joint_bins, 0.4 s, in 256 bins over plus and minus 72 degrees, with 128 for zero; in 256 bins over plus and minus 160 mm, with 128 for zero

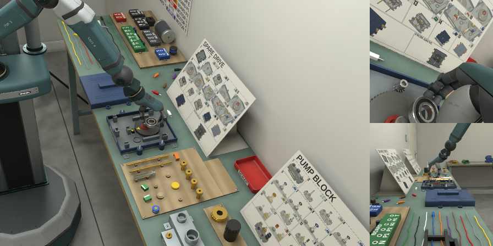R joints -63 40 106 -3 0, 314 536 71, 0 1 -100, 45 89 1, 42, tips 15 17 124, 24 74 125, 6 74 125. Torso joints 677. Base. Camera 1366 91 1109, -65 36 -67, 39 91 12

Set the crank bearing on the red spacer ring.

126 125 135 124 128 72 128 128 128 128 128 128 128 128 128 128 128 128 128
